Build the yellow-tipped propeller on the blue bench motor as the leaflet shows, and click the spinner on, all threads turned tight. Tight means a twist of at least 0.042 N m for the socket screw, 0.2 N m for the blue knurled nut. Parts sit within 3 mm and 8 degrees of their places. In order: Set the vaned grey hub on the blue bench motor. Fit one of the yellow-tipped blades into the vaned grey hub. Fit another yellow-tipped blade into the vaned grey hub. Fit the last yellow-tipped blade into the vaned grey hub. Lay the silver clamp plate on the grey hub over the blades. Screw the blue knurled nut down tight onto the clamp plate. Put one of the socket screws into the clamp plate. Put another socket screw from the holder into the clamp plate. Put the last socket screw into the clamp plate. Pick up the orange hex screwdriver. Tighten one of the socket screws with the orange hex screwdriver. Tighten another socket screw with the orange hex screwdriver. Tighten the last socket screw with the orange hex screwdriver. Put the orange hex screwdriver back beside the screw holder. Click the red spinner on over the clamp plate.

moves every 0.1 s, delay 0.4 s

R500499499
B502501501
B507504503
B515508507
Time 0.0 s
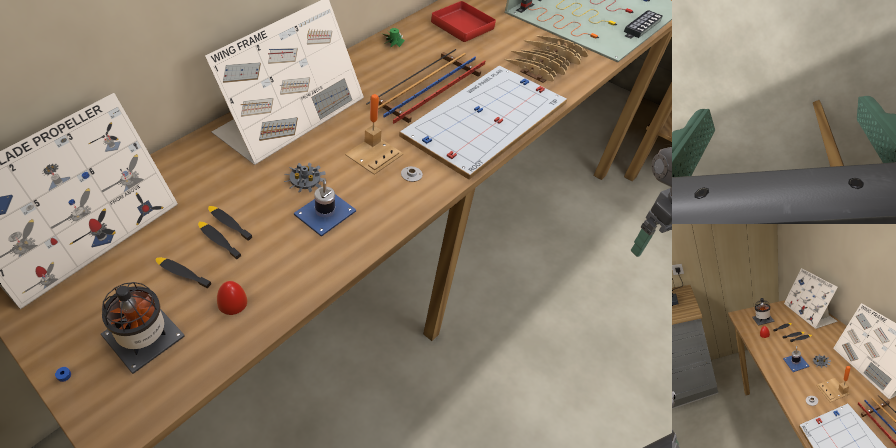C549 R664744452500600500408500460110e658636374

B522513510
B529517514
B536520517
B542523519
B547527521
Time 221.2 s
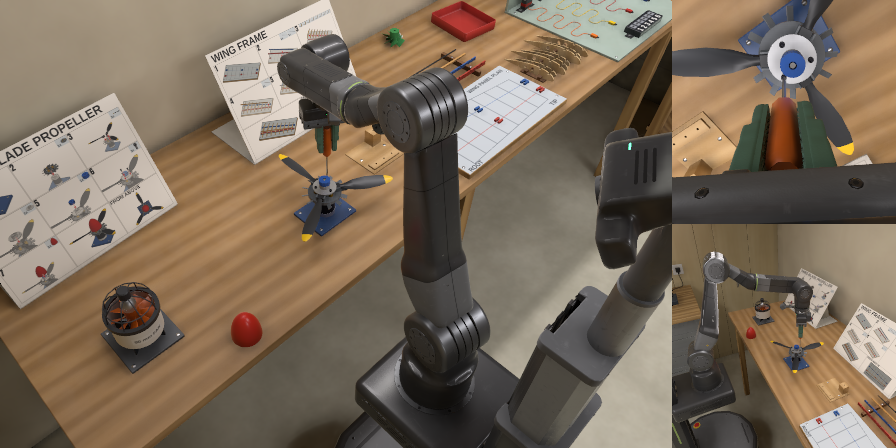C549 R489724503500600500408500461020e525636423

R500499500501440500500
R500499500500440500500
R500500500500440500500
R500500499501440500500
R500499499501440500500
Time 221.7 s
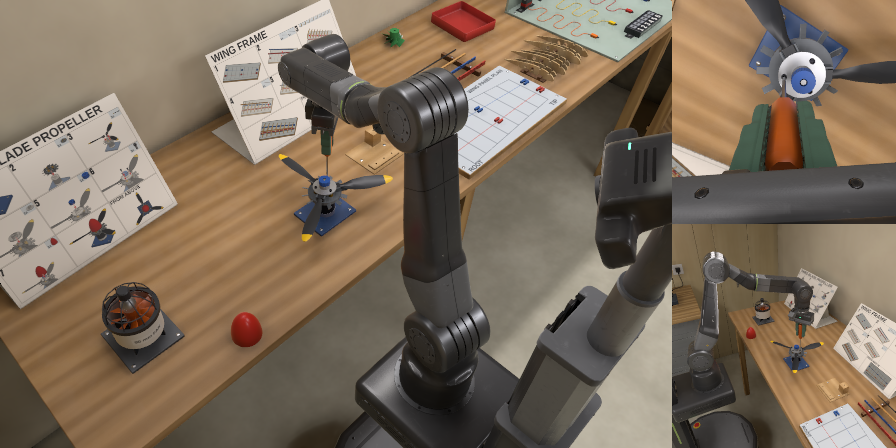C549 R489724504500600500494500400020e525636423

R500498499500440500500
R500500500500444500500
R500503500500464500500
R501505499
R501504498
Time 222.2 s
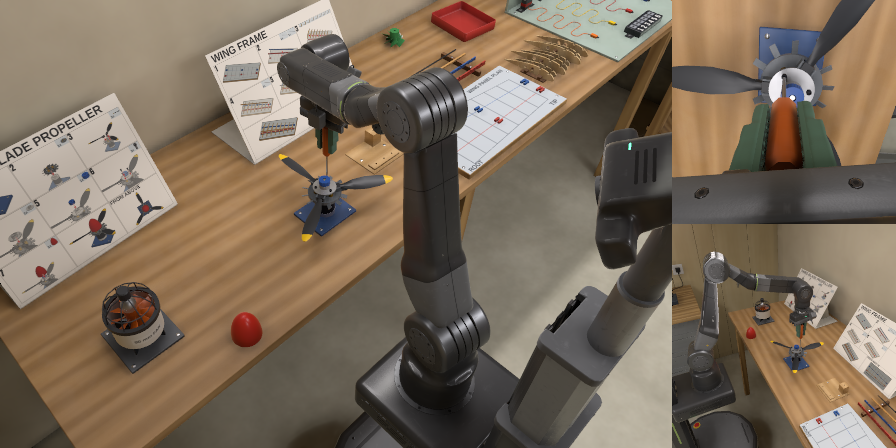C549 R489724504500600500587500450020e525636424

hold
R500502499500500500500
hold
R500502499500504500500
R501502499500525500500
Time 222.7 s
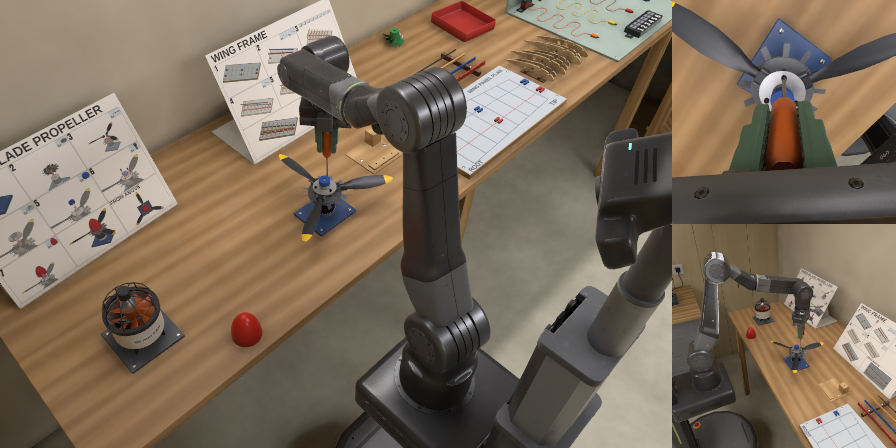C549 R489725504500600500600500491020e525636424

R501502499500547500500
R501502499500559500500
R501502499500561500500
R501502499500561500500
R501502499500561500500
R500502499500561500500
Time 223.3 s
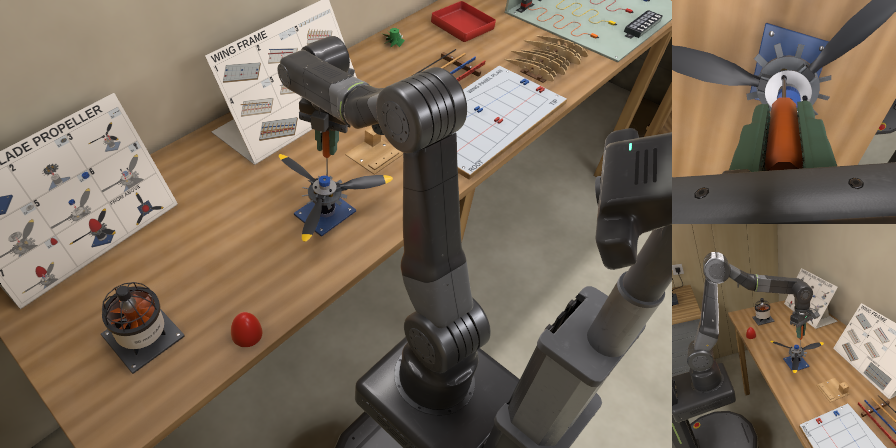C549 R489725504500600500586500449020e525636424

R500502499500561500500
R500502499500562500500
R500502499500562501500
R500502499500561501500
R500502499500561500500
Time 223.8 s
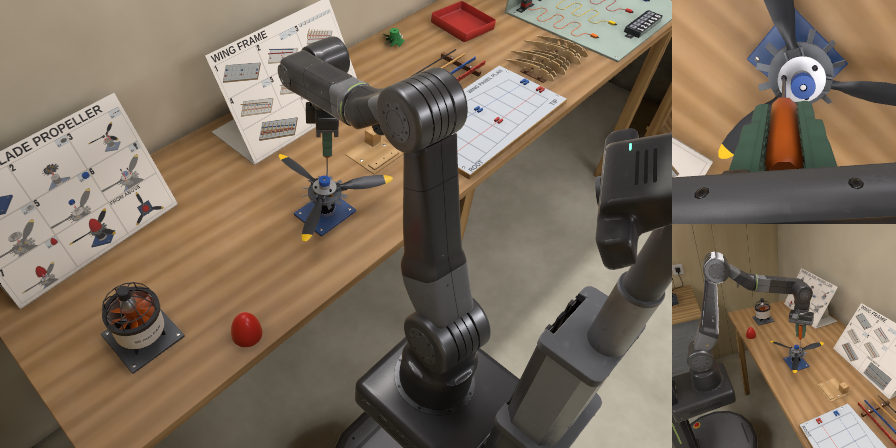C549 R489725504500600500492500400020e525636424

R500502499499561500500
R500502499500561500500
R500502499500561500500
R500502499500561500500
R500502499500562500500
